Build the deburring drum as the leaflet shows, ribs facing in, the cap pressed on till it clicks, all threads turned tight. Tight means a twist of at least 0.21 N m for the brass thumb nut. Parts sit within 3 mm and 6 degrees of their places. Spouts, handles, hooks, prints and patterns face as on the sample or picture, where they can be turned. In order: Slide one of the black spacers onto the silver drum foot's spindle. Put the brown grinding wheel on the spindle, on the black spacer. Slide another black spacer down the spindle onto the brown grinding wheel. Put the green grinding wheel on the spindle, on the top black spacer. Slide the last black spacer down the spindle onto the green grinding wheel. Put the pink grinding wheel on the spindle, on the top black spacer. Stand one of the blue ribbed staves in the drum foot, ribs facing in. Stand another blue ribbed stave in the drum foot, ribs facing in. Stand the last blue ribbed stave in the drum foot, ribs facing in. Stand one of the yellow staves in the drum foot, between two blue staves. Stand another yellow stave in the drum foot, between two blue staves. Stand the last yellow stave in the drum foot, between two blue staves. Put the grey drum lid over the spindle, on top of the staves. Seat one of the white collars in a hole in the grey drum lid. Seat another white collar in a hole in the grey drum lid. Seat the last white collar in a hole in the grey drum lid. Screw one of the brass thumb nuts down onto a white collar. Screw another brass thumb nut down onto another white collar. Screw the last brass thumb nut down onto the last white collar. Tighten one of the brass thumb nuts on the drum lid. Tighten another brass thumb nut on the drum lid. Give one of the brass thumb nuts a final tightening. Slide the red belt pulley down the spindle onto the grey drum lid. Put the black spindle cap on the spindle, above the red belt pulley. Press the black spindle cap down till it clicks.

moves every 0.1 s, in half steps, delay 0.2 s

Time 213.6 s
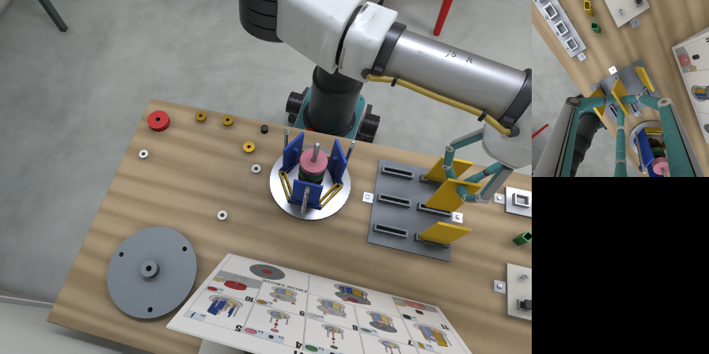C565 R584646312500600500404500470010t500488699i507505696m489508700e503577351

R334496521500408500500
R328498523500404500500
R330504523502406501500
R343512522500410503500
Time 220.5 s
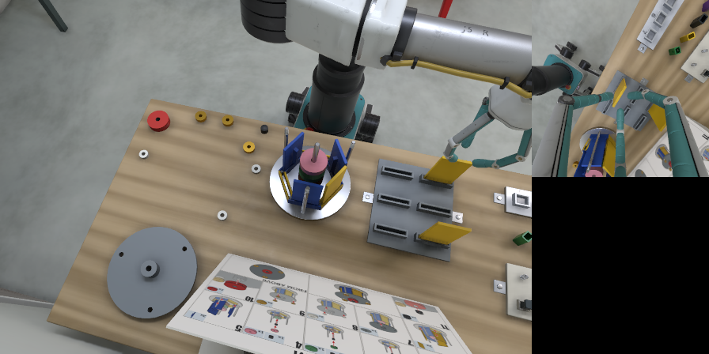C565 R590648328500600500475500403031t500478699i519511699m481511699e504578351

R499498502
hold
hold
R500512503
R500526503
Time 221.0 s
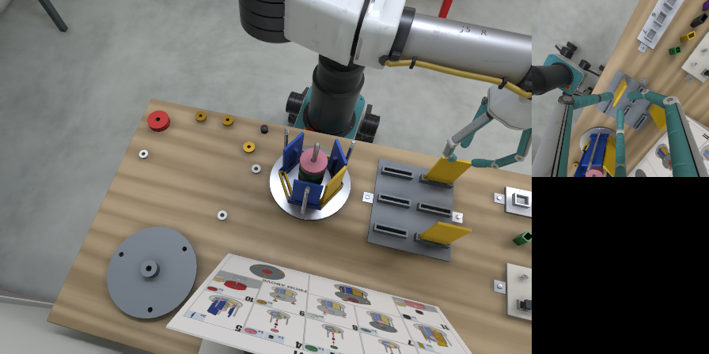C565 R590648328500600500475500403031t500478699i519511699m481511699e504578351

R499542502
R499546502
R500540503
R500530503
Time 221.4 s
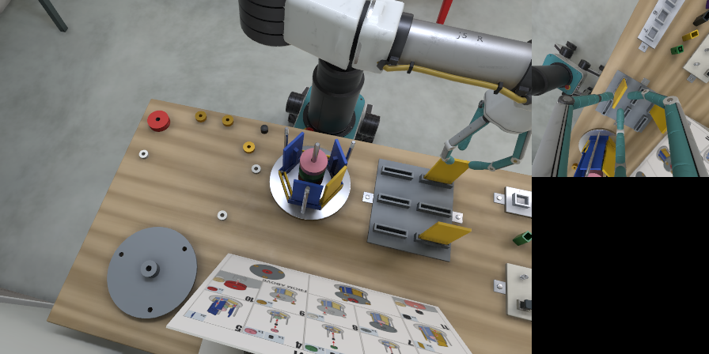C565 R589651328500600500475500403031t500478699i519511699m481511699e504580351

hold
hold
hold
hold
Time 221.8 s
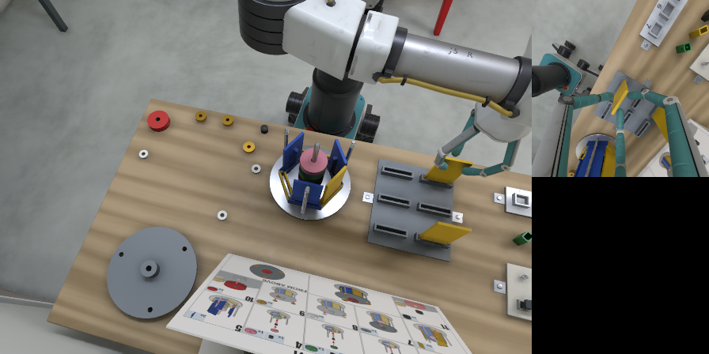C565 R589657328500600500475500403031t500478699i519511699m481511699e503583351

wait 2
Rt500507500i494497501m506496501
hold
Rt500508500i494496500m506496500
Rt500508499
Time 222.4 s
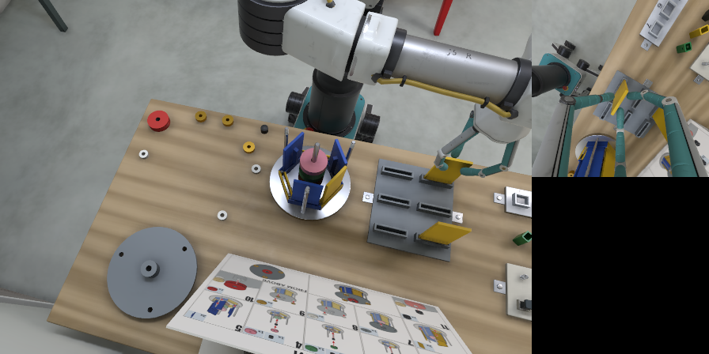C565 R589658328500600500475500403024t500482699i516510700m484509700e503583351

Rt500509499
Rt500509498
Rt500510497i498499499m502499499
Rt500510497i498497499m502498499
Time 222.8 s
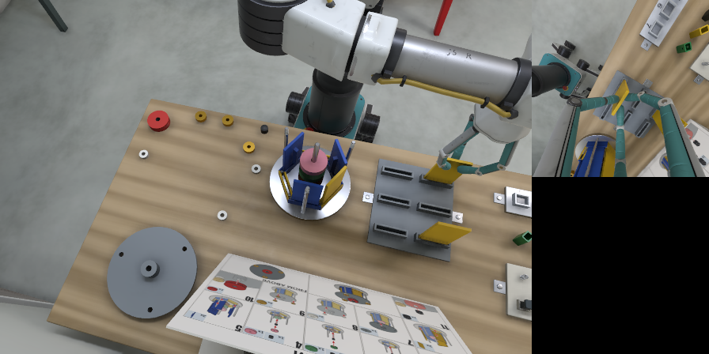C565 R589657328500600500475500403012t500491699i512508700m488508700e503583351

Rt500508497i497495499m503495498
Ri497492499m503492498
Ri496489499m503490498
Ri496488498m503488498
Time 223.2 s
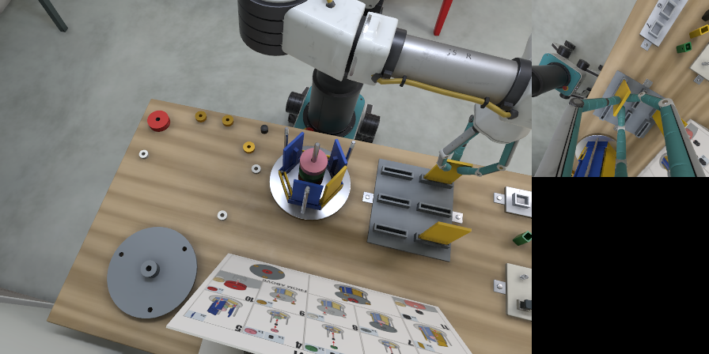C565 R589658328500600500475500403011t500494698i512509700m488509700e503583351

hold
hold
R502482501
R500460503
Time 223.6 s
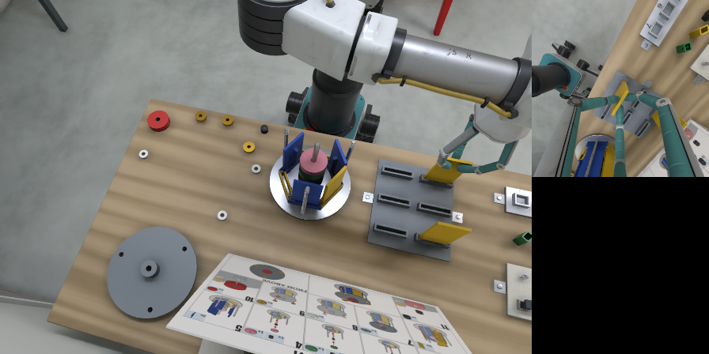C565 R589657328500600500475500403010t500491699i511505700m488505700e503583351

R499420504
R492386511
R470366528
R440368548
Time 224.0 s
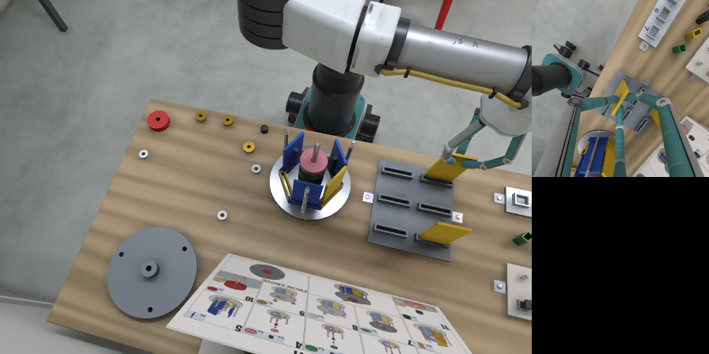C565 R589650328500600500475500403010t500491699i511505700m488505700e503581351

R404400569
R374440579
R353490577
R343528567
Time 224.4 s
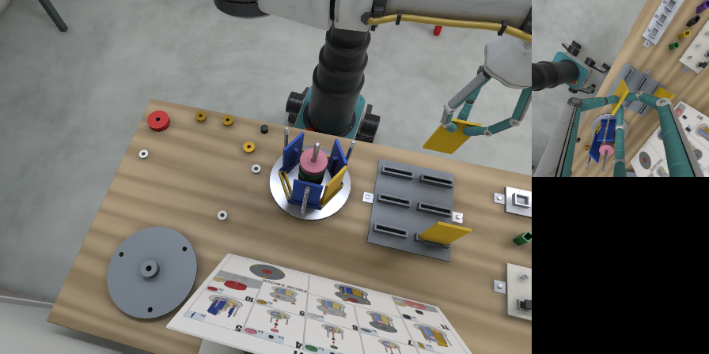C565 R579631335500600500475500403010t500491699i511505700m488505700e495570353

R336558549
R335574534
R336578515
R344574501
